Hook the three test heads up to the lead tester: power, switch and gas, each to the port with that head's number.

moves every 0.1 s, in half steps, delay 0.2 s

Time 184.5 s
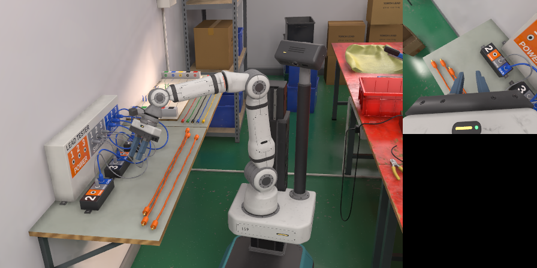C525 R431686598461584462422492562028e542637649

R530588405508456487500
R520604436505466491500
R510602467503478494500
R505584489
R502554498500496500500
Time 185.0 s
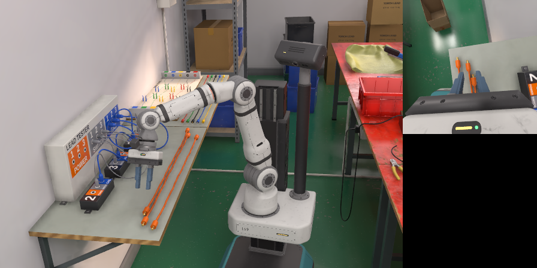C525 R439704572489590458403499523028e527640640

R500524502
R498506500500500500500
hold
hold
hold
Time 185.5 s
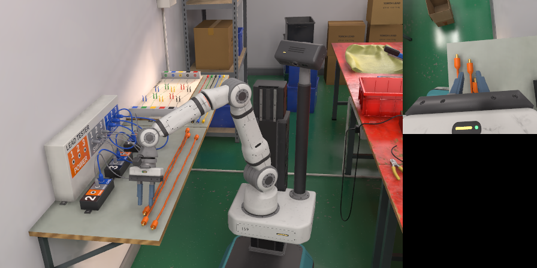C525 R440716571492590458402500518028e524641638

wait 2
R497514490
R495530477500498498500
R495552473
R495560479500498500500
R497554490
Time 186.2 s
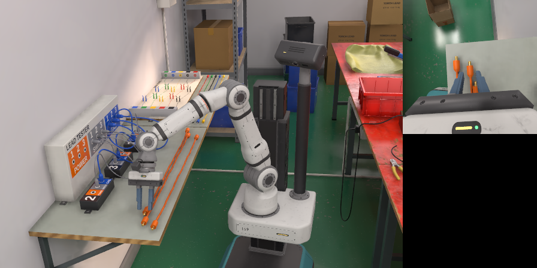C525 R439720568493591458402500518028e522641636

R499538496
R500520500
hold
hold
hold
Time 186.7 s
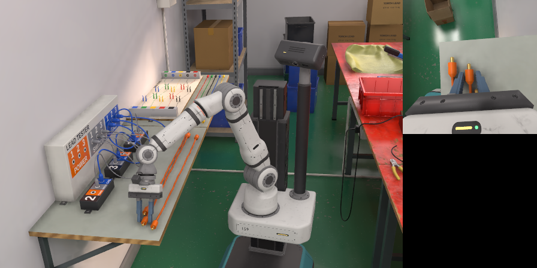C525 R439730566493590458401500517028e518643633

hold
R502506500500500500473
hold
hold
hold
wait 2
